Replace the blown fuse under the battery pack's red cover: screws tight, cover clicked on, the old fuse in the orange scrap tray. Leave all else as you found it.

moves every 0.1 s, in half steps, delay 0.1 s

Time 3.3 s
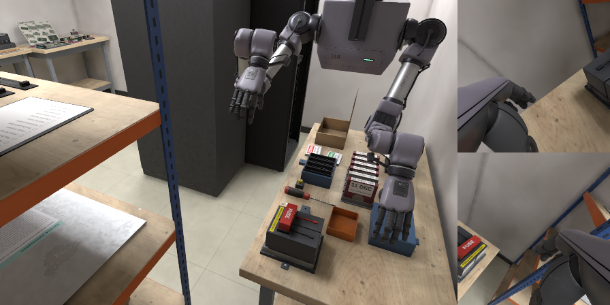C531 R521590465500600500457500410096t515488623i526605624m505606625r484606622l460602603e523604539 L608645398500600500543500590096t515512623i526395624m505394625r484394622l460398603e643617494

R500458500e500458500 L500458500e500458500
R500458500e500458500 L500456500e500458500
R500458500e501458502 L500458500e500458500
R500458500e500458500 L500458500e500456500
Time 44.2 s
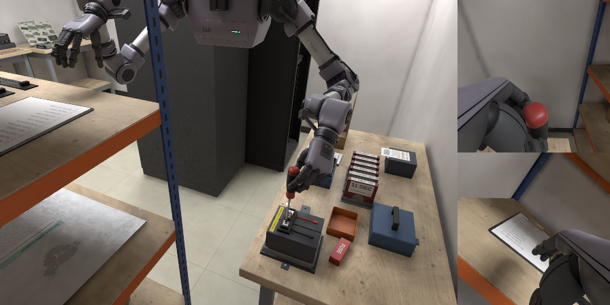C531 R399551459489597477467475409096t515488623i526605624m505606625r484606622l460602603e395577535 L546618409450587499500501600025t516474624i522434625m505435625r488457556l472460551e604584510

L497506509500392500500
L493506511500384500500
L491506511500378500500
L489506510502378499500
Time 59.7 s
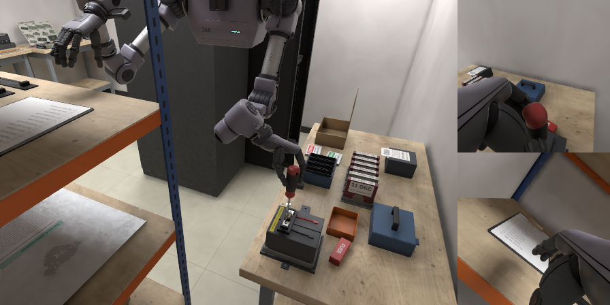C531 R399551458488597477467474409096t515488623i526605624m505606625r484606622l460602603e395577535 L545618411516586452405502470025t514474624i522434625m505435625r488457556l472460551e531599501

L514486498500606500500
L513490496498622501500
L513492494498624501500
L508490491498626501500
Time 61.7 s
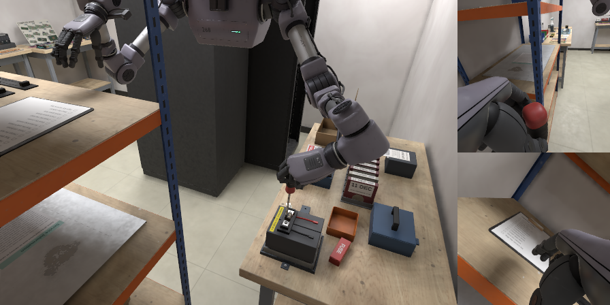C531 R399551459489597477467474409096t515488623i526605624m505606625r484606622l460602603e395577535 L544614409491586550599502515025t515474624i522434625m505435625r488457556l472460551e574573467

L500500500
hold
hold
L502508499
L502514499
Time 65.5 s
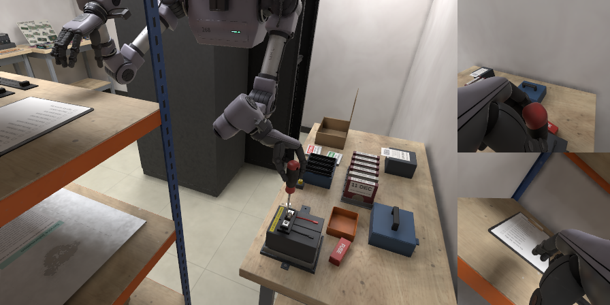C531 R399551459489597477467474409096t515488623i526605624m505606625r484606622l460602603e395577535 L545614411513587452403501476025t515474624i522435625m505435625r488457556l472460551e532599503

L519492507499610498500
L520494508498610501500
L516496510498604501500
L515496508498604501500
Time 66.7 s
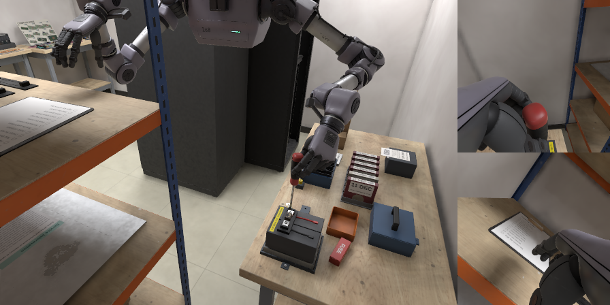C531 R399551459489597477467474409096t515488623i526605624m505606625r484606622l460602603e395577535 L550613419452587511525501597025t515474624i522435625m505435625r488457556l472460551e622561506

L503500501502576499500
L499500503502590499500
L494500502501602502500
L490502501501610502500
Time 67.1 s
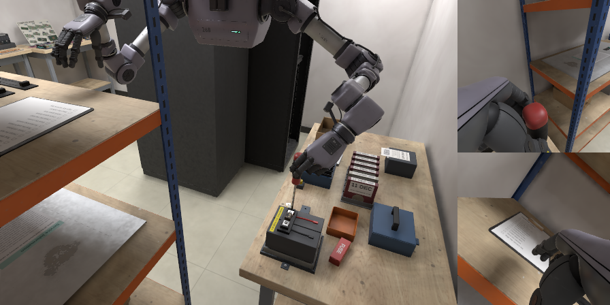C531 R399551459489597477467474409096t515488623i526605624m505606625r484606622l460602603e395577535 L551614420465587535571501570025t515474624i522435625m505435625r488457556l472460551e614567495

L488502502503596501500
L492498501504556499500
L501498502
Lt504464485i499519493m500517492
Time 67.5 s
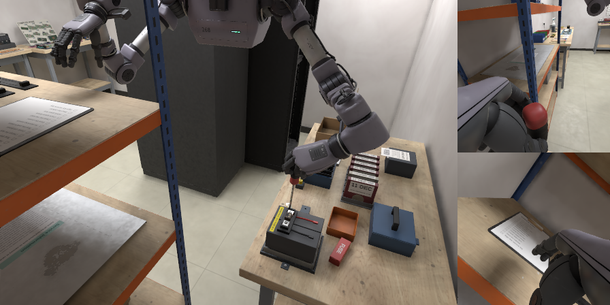C531 R399551459488597477467474409096t515488623i526605624m505606625r484606622l460602603e395577535 L550614421490586549599502516025t515474624i522435625m505435625r488457556l472460551e589577478

Lt502472490i499515495m500513494l500499499
L498500501500500500500t502473491i499514496m500512495l500499500
L500500500i499514496
Lt503473491i499514496m500513495
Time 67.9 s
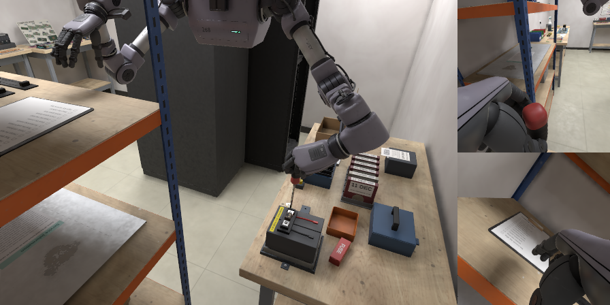C531 R399551459489597477467474409096t515488623i526605624m505606625r484606622l460602603e395577535 L550614421491586550599501515025t514475624i522434625m505435625r488457556l472459550e588577478

hold
hold
L505504503500466500500
L510508505500432500500
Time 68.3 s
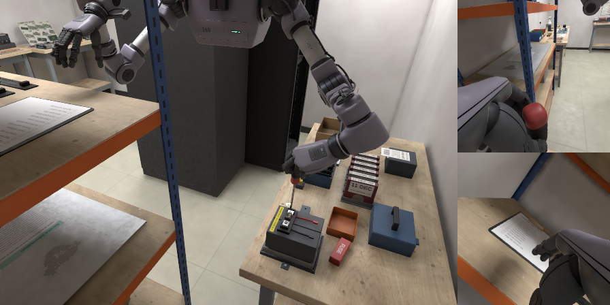C531 R399551459489597477467474409096t515488623i526605624m505606625r484606622l460602603e395577535 L550614421490586550599501517025t514474624i522434625m505435625r488457556l472459551e588577478

L516512510500416500500t504472490i499516495m500514494
L506510506501422502500t505468488i499517494m500516493
L501510504501448502500t505464486i499519493m500518492
L499510503t505463485i499520493m500519492
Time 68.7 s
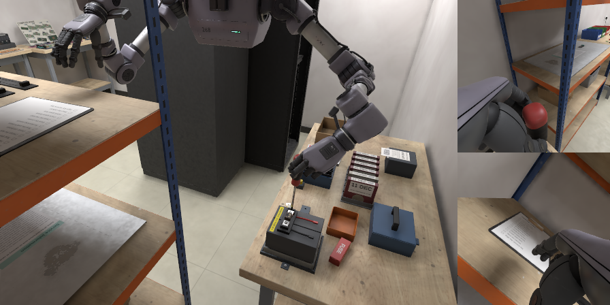C531 R399551459489597477467475409096t515488623i526605624m505606625r484606622l460602603e395577535 L551617422467586538576500565025t514474624i522434625m505435625r488457556l472459551e610570494

L497512499
L502514499498494501500
L505512503499466498500
L507514508501438497500
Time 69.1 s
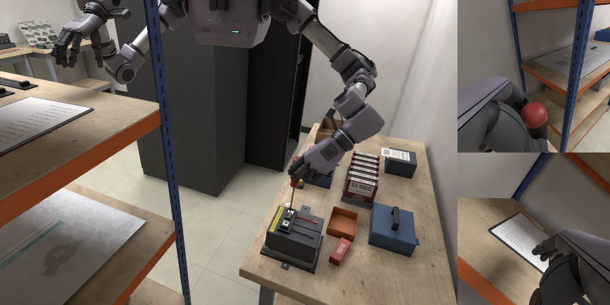C531 R399551459489597477467474409096t515488623i526605624m505606625r484606622l460602603e395577535 L551618421463586534570502571025t515474624i522434625m505435625r488457556l472459551e613569496

L506514513500426500500
L502512514500426500500
L497512516500430500500
L494512514500430500500
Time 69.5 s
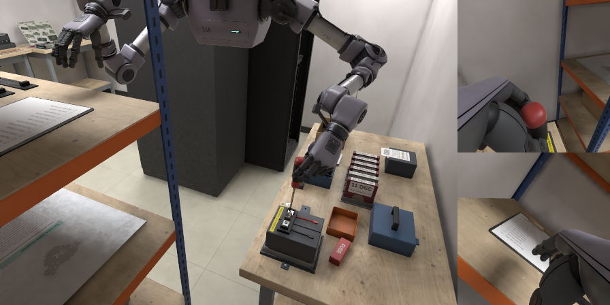C531 R399551459489597477467474409096t515488623i526605624m505606625r484606622l460602603e395577535 L552618421452587513527501596025t515474624i522434625m505435625r488457556l472459551e623560507

L496512514500420500500
L500512513500410500500
L500512513500404500500
L497512511500400500500
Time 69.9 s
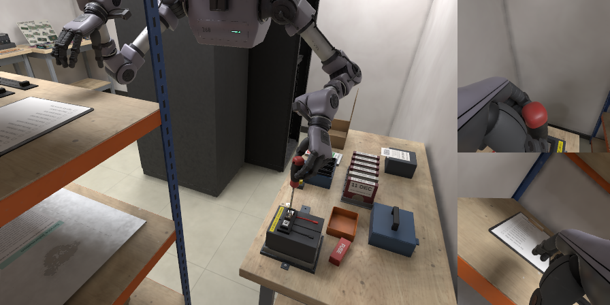C531 R399551459489597477467474409096t515488623i526605624m505606625r484606622l460602603e395577535 L551618422452586484471502596025t515474624i522434625m505435625r488457556l472459551e612579522

L493512511500394500500
L490512507502390499500
L488512508502386499500
L485512507502386499500
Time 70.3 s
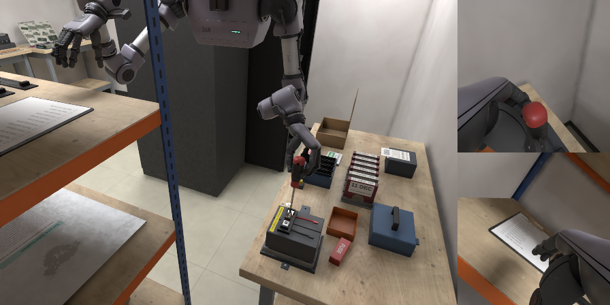C531 R399551459489597477467474409096t515488623i526605624m505606625r484606622l460602603e395577535 L551618422475586455414502550025t515474624i522434625m505435625r488457556l472459551e568604531

L487512504502384499500
L485512500502386499500
L487510500502402499500
L492510501504444499500
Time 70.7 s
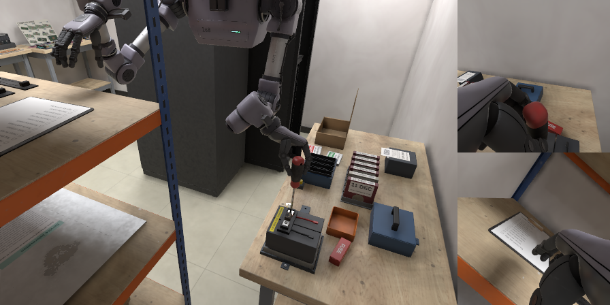C531 R399551459489597477467474409096t515488623i526605624m505606625r484606622l460602603e395577535 L550618422515586450404501473025t515474624i522434625m505435625r488457556l472459551e538604517

L499510503504480501500
L501510504503496501500
hold
hold
L501502502503530501500
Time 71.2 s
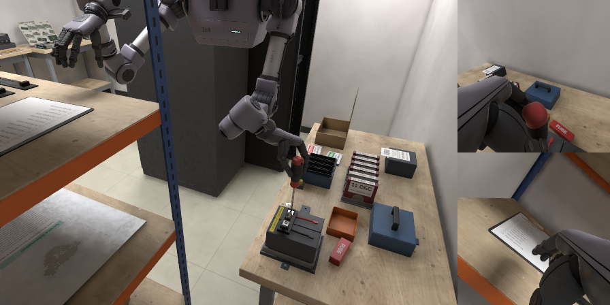C531 R399551459489597477467474409096t515488623i526605624m505606625r484606622l460602603e395577535 L550618422523586454409502458025t515474624i522434625m505435625r488457556l472459551e534601508

L505494503503564501500
L510492505500596500500t505462484
L513490502498614501500
L515490500498622501500
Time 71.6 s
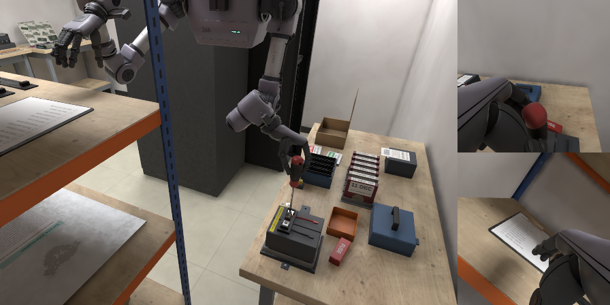C531 R399551459489597477467475409096t515488623i526605624m505606625r484606622l460602603e395577535 L550617422503587450400501496025t515474624i522434625m505435625r488457556l472459551e540605519

L511490496497622499500
L507492496497612499500
L505494496500600500500
L503494497501592502500
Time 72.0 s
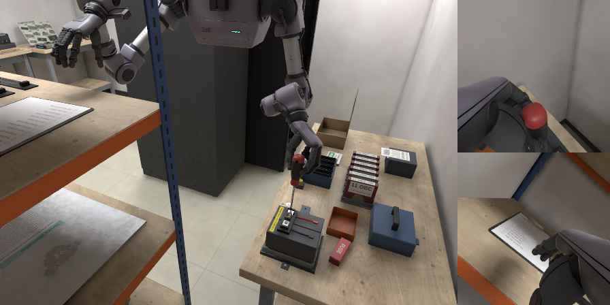C531 R399551459489597477467475409096t515488623i526605624m505606625r484606622l460602603e395577535 L551616422465586464431503572025t515474624i522434625m505435625r488457556l472459551e579601530

L503496495501590502500
L503498495503590501500
L502498493503586501500
L503494491501576502500
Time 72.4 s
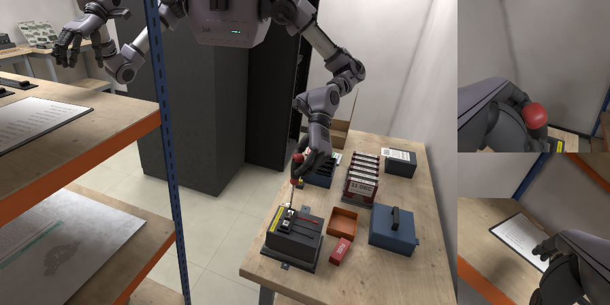C531 R399551459489597477467475409096t515488623i526605624m505606625r484606622l460602603e395577535 L551616422451587493488502599025t515474624i522434625m505435625r488457556l472459551e618572519

L501496491501566502500
L501496491500560500500
L500496494500564500500
L499496492500576500500
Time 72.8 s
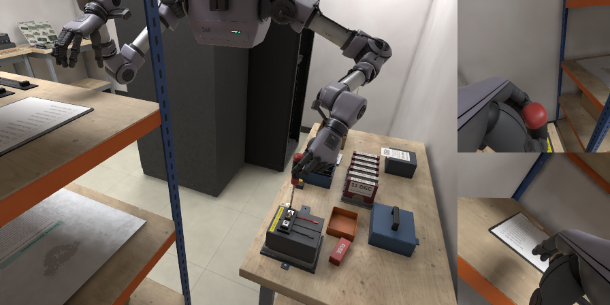C531 R399551459489597477467474409096t515488623i526605624m505606625r484606622l460602603e395577535 L551616422453586518537501593025t515474624i522434625m505435625r488457556l472459551e624556504

L494496494500588500500
L490494495501596502500
L491496497500602500500
L491496497502596499500
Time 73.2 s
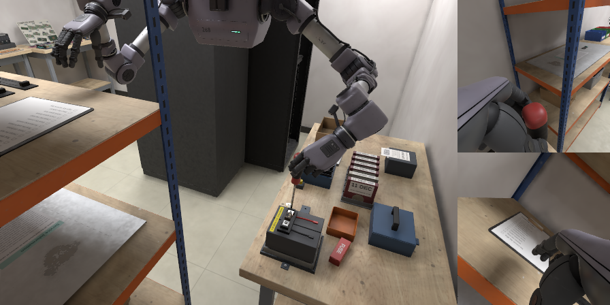C531 R399551459488597477467474409096t515488623i526605624m505606625r484606622l460602603e395577535 L551615421470586540582502557025t515474624i522434625m505435625r488457556l472459551e609571492

L493496498502560499500
L498498501501524497500
hold
L500500500
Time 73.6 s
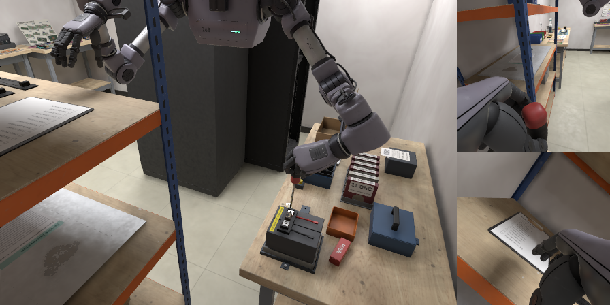C531 R399551459489597477467474409096t515488623i526605624m505606625r484606622l460602603e395577535 L551614421490586549599502515025t515474624i522434625m505435625r488457556l472459551e589577478

hold
hold
Lt506462484m500519491
hold
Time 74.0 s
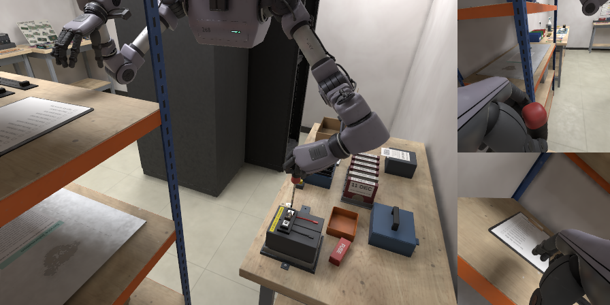C531 R399551459489597477467474409096t515488623i526605624m505606625r484606622l460602603e395577535 L551614421491586550599502515025t515474624i522434625m505435625r488457556l472459551e589577478

hold
L499504496
L496506495
L497508497
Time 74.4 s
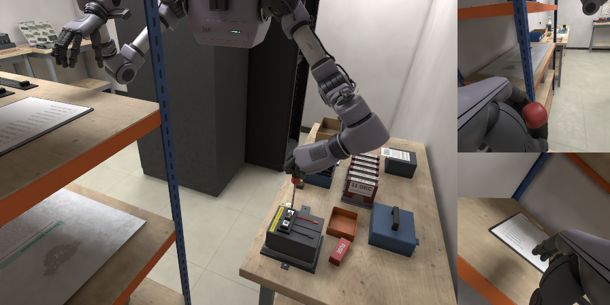C531 R399551459489597477467474409096t515488623i526605624m505606625r484606622l460602603e395577535 L551615421491586550599501515025t515474624i522434625m505435625r488457556l472459551e588577478

L499510498
L500512500
L500512500
L500514500
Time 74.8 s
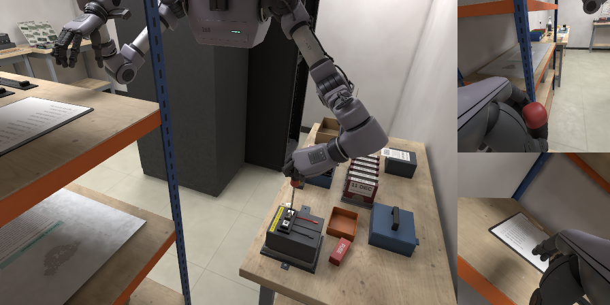C531 R399551459489597477467474409096t515488623i526605624m505606625r484606622l460602603e395577535 L550617421491586550599501515025t515474624i522434625m505435625r488457556l472459551e587578478

L502514499500494500500
L506510500500456500500
L514508504499416498500
L516508510502398499500
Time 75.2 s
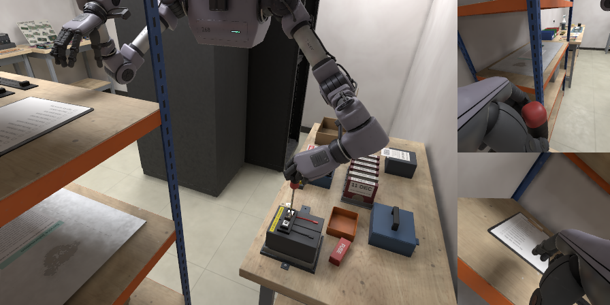C531 R399551459489597477467474409096t515488623i526605624m505606625r484606622l460602603e395577535 L550619420482587547594501535024t517474624i522434625m505436625r488457556l472459551e591578481

L512508511500394500500
L508506512500402500500
L503506516499418503500
L498506513499428503500
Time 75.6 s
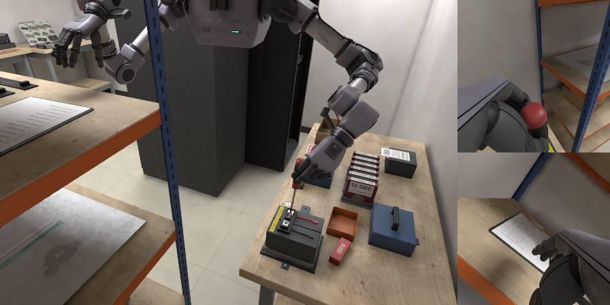C531 R399551459489597477467475409096t515488623i526605624m505606625r484606622l460602603e395577535 L552619420457587524548500588024t517474624i522434625m505436625r488457556l472459551e618564501

L498506513501432502500
L499506515501428502500
L498506513500426500500
L500506513500424500500
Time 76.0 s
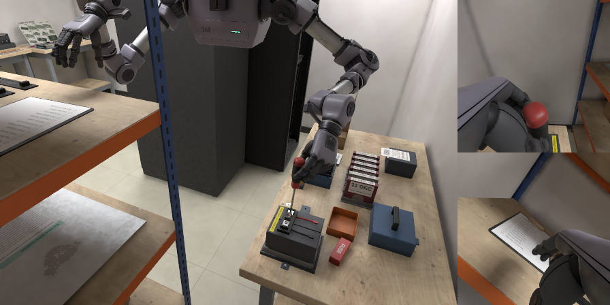C531 R399551459489597477467474409096t515488623i526605624m505606625r484606622l460602603e395577535 L552619421450586500501501600024t517474624i522434625m505436625r488457556l472459551e621566514

L499506511500414500500
L497506511500406500500
L494506513500398500500
L491506511500390500500
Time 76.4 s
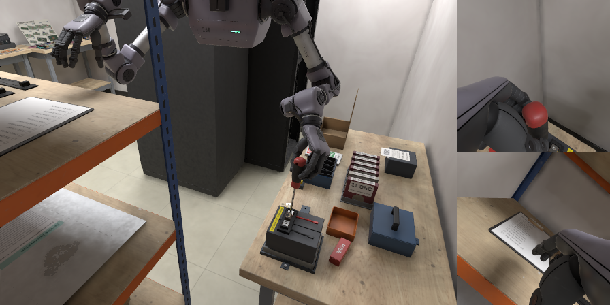C531 R399551459489597477467474409096t515488623i526605624m505606625r484606622l460602603e395577535 L552619422459586470443502582024t517474624i522434625m505436625r488457556l472459551e598592529

L489506510502386499500t503462484m500517492
L484506509502382499500
L483506507502380499500
L482506504502380499500
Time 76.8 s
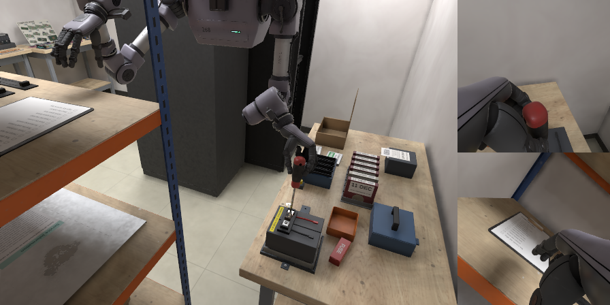C531 R399551459489597477467474409096t515488623i526605624m505606625r484606622l460602603e395577535 L552619423493586450401501516024t516474624i522434625m505436625r488457556l472459551e551606528

L485502500501408497500
L496492501501478497500
L508488504502550499500
L515486501503598501500
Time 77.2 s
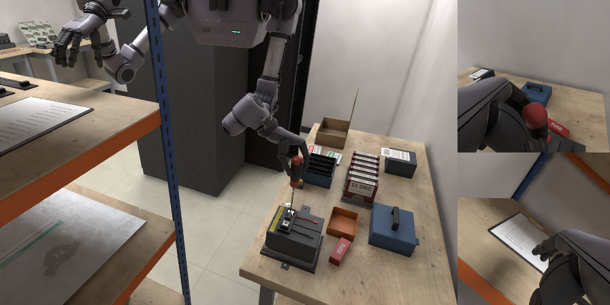C531 R399551459489597477467474409096t515488623i526605624m505606625r484606622l460602603e395577535 L551618423514586451403502476025t515474624i522434625m505435625r488457556l472459551e536603513

L516488497500616500500
L515490493498620501500
L510492493498618501500
L508492491498610501500
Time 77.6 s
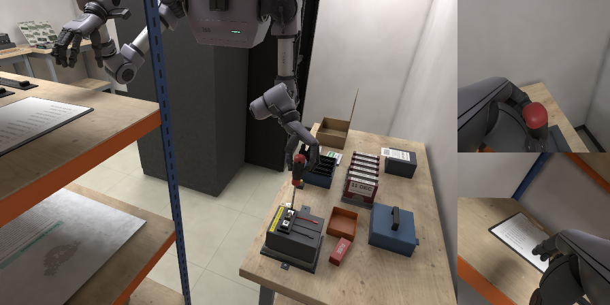C531 R399551459489597477467475409096t515488623i526605624m505606625r484606622l460602603e395577535 L552616422475587457415502553025t515474624i522434625m505435625r488457556l472459551e559605529

L504494492498598501500
L502494493501592502500
L499496492503588501500
L499496492503588501500
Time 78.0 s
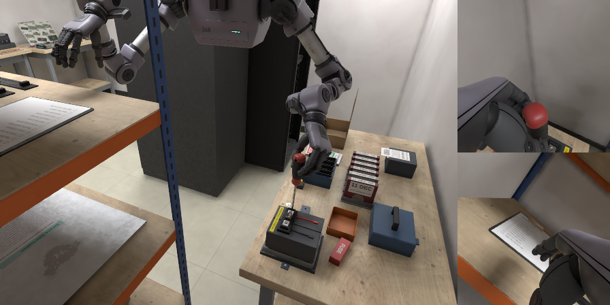C531 R399551459489597477467475409096t515488623i526605624m505606625r484606622l460602603e395577535 L552616422453587483469502595025t515474624i522434625m505435625r488457556l472459551e606585525

L499496492501582502500
L503494489501572502500
L501496489501562502500
L499496490500560500500
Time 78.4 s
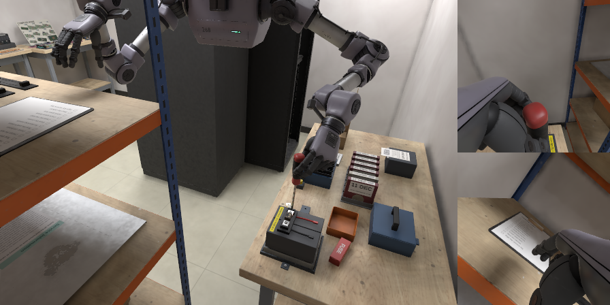C531 R399551459489597477467474409096t515488623i526605624m505606625r484606622l460602603e395577535 L552615421451587511523501597025t515474624i522434625m505435625r488457556l472459551e625558509

L497496490500566500500
L493496492500578500500
L492494494501590502500
L488494495501596502500
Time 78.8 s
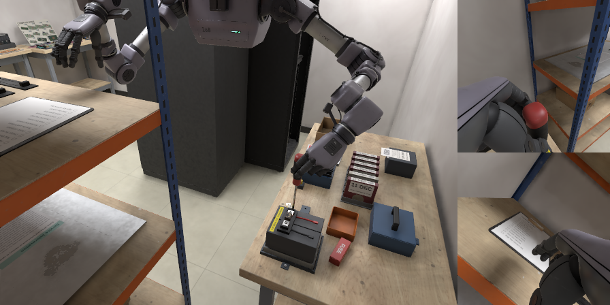C531 R399551459489597477467474409096t515488623i526605624m505606625r484606622l460602603e395577535 L551615420463587533568501574025t515474624i522434625m505435625r488457556l472459551e618563499

L488496495500602500500
L487496498502592499500
L491496499502554499500
L500498500501518497500
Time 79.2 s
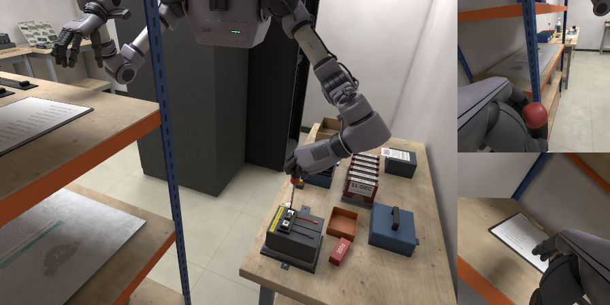C531 R399551459488597477467474409096t515488623i526605624m505606625r484606622l460602603e395577535 L550614420488586549598503518025t515474624i522434625m505435625r488457556l472459551e592577480

hold
L500500500501500497500
hold
hold
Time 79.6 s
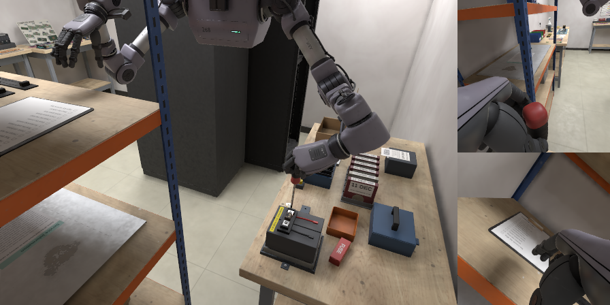C531 R399551459489597477467474409096t515488623i526605624m505606625r484606622l460602603e395577535 L550614420491586550599502515025t515474624i522434625m505435625r488457556l472459551e588577477

hold
L501508502
L499516504
L499518503
L500514500
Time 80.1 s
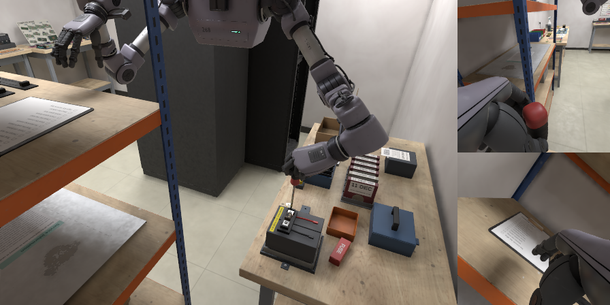C531 R399551459489597477467474409096t515488623i526605624m505606625r484606622l460602603e395577535 L550616421491586550599501515025t515474624i522434625m505435625r488457556l472459551e588577478

L501514497
L502514499500492500500
L504510501500456500500
L511508503499418498500
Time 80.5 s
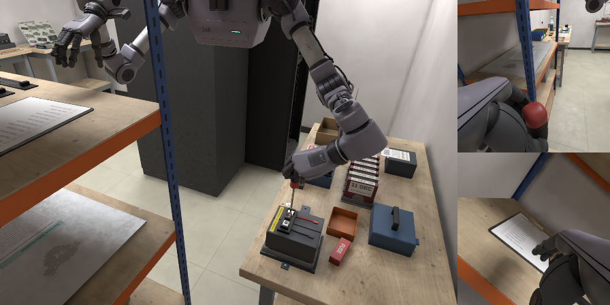C531 R399551459489597477467474409096t515488623i526605624m505606625r484606622l460602603e395577535 L550619420488586549598502520025t516474624i522434625m505435625r488457556l472459551e587578478

L513506508499398498500
L509508510500392500500
L506508513499404503500
L504508513499416503500
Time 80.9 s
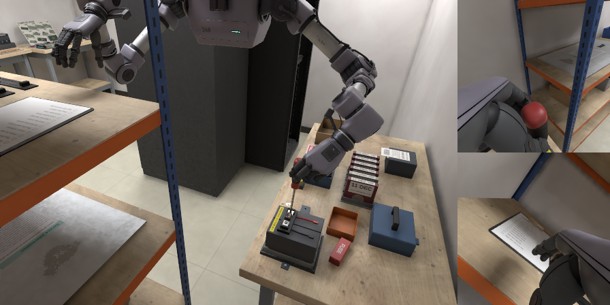C531 R399551459489597477467474409096t515488623i526605624m505606625r484606622l460602603e395577535 L551619420461587530561500579024t516474624i522434625m505435625r488457556l472459551e613569497

L500506513499428503500
L498506513501432502500
L498506513500430500500
L497506511498426501500
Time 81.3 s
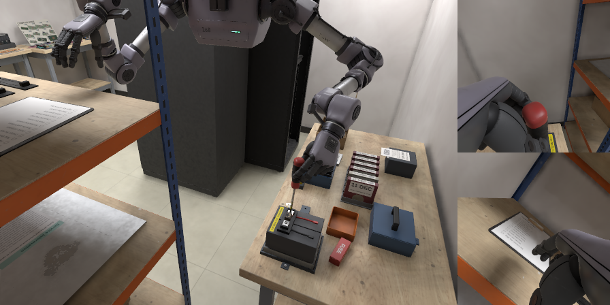C531 R399551459489597477467475409096t515488623i526605624m505606625r484606622l460602603e395577535 L551619421450586506514501599025t516474624i522434625m505435625r488457556l472459551e622563510

L497506511498420501500
L499506511500412500500
L499506509500400500500
L495506510500390500500
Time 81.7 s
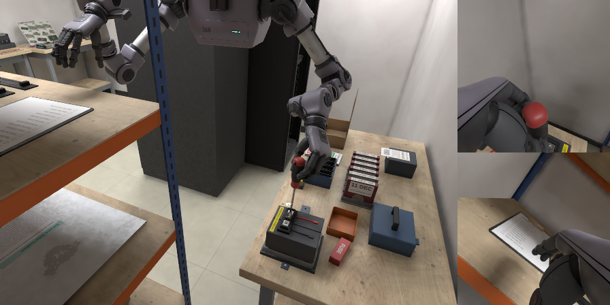C531 R399551459489597477467474409096t515488623i526605624m505606625r484606622l460602603e395577535 L552618421455586477457502590025t516474624i522434625m505435625r488457556l472459551e606585526

L491506511500382500500
L489506510502380499500
L485506507502380499500
L485506505501378497500t503462484m500517493
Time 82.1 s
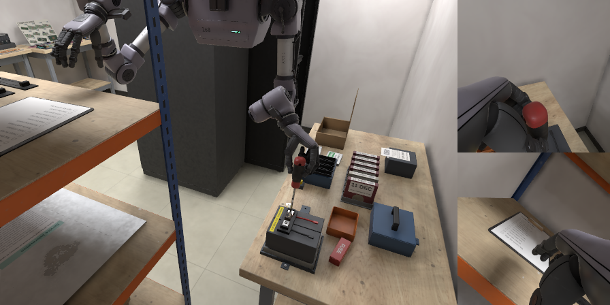C531 R399551459489597477467474409096t515488623i526605624m505606625r484606622l460602603e395577535 L552618422486586451404501529025t516474624i522434625m505435625r488457556l472459551e558605529

L486506502501380497500
L490500501
L498490501502504499500
L510488505502568499500
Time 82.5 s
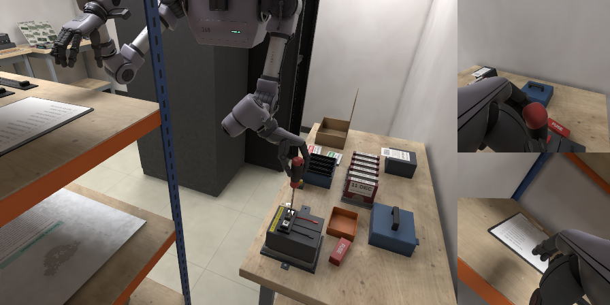C531 R399551459488597477467474409096t515488623i526605624m505606625r484606622l460602603e395577535 L550618422517586452405502469025t514474624i522434625m505435625r488457556l472459551e536603512

L515486500500604500500
L513490496498618501500
L513490494498624501500
L508492493498614501500
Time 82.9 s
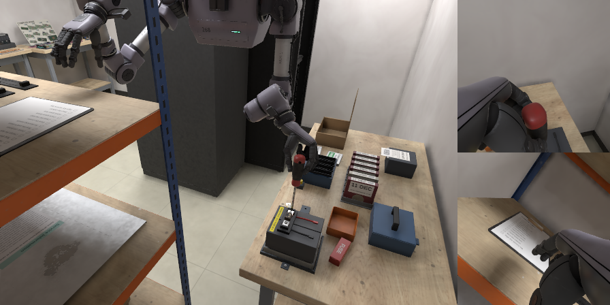C531 R399551459489597477467475409096t515488623i526605624m505606625r484606622l460602603e395577535 L552616422481587454408501540025t514474624i522434625m505435625r488457556l472459551e553606527

L504492492498606501500
L500494494500594500500
L500494494501588502500
L502496493501588502500
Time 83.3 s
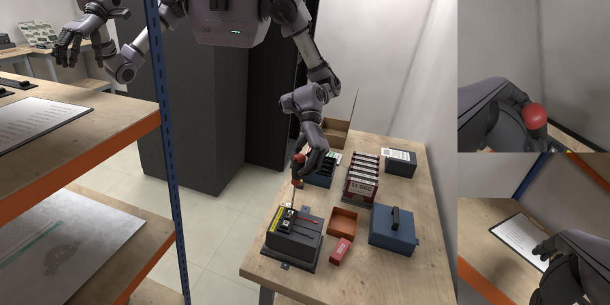C531 R399551459489597477467475409096t515488623i526605624m505606625r484606622l460602603e395577535 L551616422456587478459502591025t514474624i522434625m505435625r488457556l472459551e598591527

L502498493503586501500
L499496492503580501500
L501494489501568502500
L501496489501562502500t506462484m500518492
